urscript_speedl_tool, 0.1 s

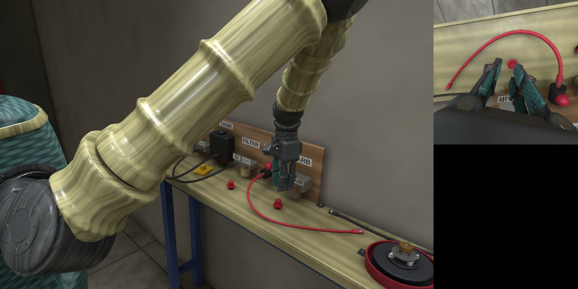R 197 457 849, 0 100 0, -31 0 95, 26. Camera 565, -1 36 93, 100 2 0

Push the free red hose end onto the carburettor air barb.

speedl(in_tool([-0.137, -0.195, 0.027, 0.00, 0.00, 0.39]), a=5)
rq_move(196)
